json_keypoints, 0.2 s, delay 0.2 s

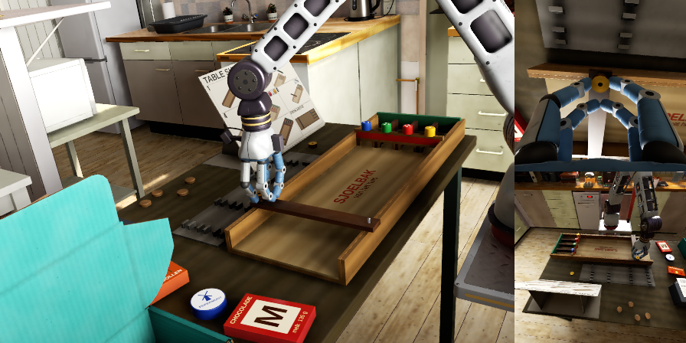R 790 188 84, -1 0 -100, 8 -100 0, 20, tips 18 -18 147, 18 19 147, -18 7 143, -18 -8 143. Base. Camera 227 961 543, 55 -74 -39, -82 -55 -12
{"arm": {"points": [791.6, 188.5, 203.8, 788.7, 208.5, 83.8, 792.0, 168.2, 83.8], "thumb": [18.1, -17.7, 146.5], "index": [18.4, 18.8, 146.8], "middle": [-18.4, 7.0, 143.1], "ring": [-18.4, -8.5, 143.3]}, "base": [0.0, 0.0, 0.000]}

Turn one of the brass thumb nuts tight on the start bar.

{"arm": {"points": [798.7, 203.6, 203.5, 807.0, 211.5, 83.4, 787.7, 194.9, 83.7], "thumb": [19.0, -8.8, 143.5], "index": [17.4, 5.7, 142.7], "middle": [-18.4, 6.3, 142.9], "ring": [-18.4, -6.8, 142.5]}, "base": [0.0, 0.1, 0.000]}
